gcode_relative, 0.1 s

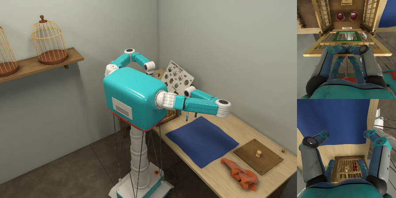R 287 -269 235, 1 -1 -100, -43 90 -1, 100, tips 0 -57 123, 56 0 123, 0 56 123, -56 0 123. L 272 100 320, 0 0 -100, 48 -88 0, 8, tips 0 11 122, 10 0 122, 0 -11 122, -10 0 122. Base. Camera -884 -936 1353, 60 55 -59, 66 -75 -2

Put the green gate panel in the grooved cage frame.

T1 G91 G1 X0.0 Y0.0 Z0.0 A0.0 B0.0 C0.0 S99.8
T2 G91 G1 X0.1 Y-0.4 Z-2.2 A0.0 B0.0 C0.0 S0.0
